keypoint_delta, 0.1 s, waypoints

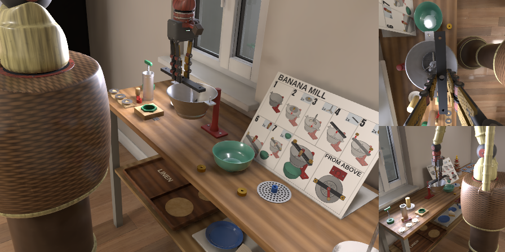R -5 412 1115, 1 100 0, -81 1 -58, 25. Base. Camera 665, 2 48 88, 100 -5 0

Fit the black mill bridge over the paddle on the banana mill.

R525500505480500486520500514 B501499500
